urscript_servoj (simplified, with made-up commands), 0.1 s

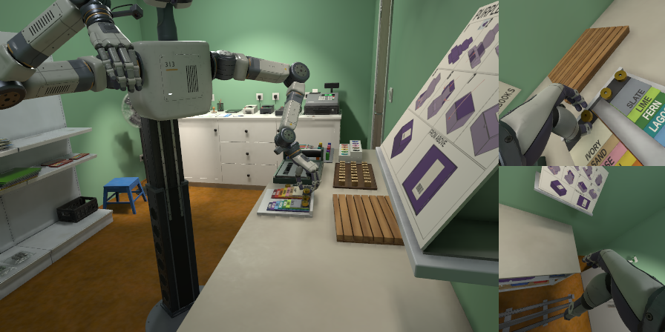R joints 72 72 -36 124 -102 99 -136, 456 -325 524, 0 0 -100, 100 0 0, 96, tips 15 -12 123, 21 106 124, 4 106 125, -13 107 122, -28 104 102. L joints 66 71 -125 114 -1 -51 117, 391 373 63, 0 -1 -100, -95 -33 1, 31, tips 15 -24 124, 24 -70 126, 7 -70 125, -10 -40 66, -21 -39 60. Torso joints 916. Base. Camera 1233 -605 559, -74 60 -29, 64 77 -5
right: servoj([1.2642, 1.2578, -0.6241, 2.1640, -1.7729, 1.7260, -2.3807])
right: rq_move(0)
right: set_thumb([0.015, -0.012, 0.123])
right: set_index([0.021, 0.106, 0.124])
right: set_middle([0.004, 0.106, 0.125])
right: set_ring([-0.013, 0.107, 0.122])
right: set_little([-0.028, 0.104, 0.102])
left: servoj([1.1462, 1.2435, -2.1746, 1.9963, -0.0134, -0.8941, 2.0433])
left: rq_move(173)
left: set_thumb([0.015, -0.024, 0.124])
left: set_index([0.024, -0.070, 0.126])
left: set_middle([0.007, -0.070, 0.125])
left: set_ring([-0.010, -0.040, 0.066])
left: set_little([-0.021, -0.039, 0.060])
set_torso([0.916])
set_base([0.000, 0.000, 0.0000])

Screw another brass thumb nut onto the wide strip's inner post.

right: servoj([1.2631, 1.2572, -0.6250, 2.1626, -1.7745, 1.7249, -2.3816])
left: servoj([1.0601, 1.1154, -2.0299, 1.9925, 0.2616, -1.2860, 2.3362])
left: set_ring([-0.010, -0.041, 0.066])
set_base([0.000, 0.000, -0.0001])
